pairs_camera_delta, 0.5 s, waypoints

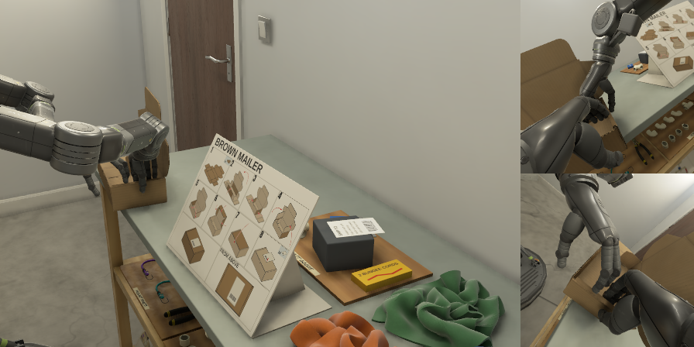R -331 35 1689, 1 92 40, -43 -36 83, 7, tips 15 31 123, 21 53 126, 4 54 124, -13 52 122, -27 51 109. L -409 31 1667, 40 90 18, -90 42 -10, 68, tips 15 -5 124, 21 -89 125, 4 -88 125, -12 -89 122, -28 -91 109. Base. Camera 1571, -1 -92 -39

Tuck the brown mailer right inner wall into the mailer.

R: position x=+0 y=+2 z=+0 rotation rx=-0.1 ry=+0.0 rz=+0.0 grip=-7 thumb thumb_x=+1 thumb_y=+4 thumb_z=+0 index index_x=+0 index_y=-6 index_z=-1 middle middle_x=+0 middle_y=-3 middle_z=+0 ring ring_x=+0 ring_y=+0 ring_z=+0 little little_x=+0 little_y=-1 little_z=+1 | L: position x=-2 y=+13 z=+6 rotation rx=+0.1 ry=-1.5 rz=+2.8 grip=-14 thumb thumb_x=+0 thumb_y=+0 thumb_z=+0 index index_x=-2 index_y=+13 index_z=+0 middle middle_x=+0 middle_y=+0 middle_z=+0 ring ring_x=+0 ring_y=-1 ring_z=+0 little little_x=+0 little_y=+0 little_z=+0 | base forward=+0 left=-1 turn_left=+0.0
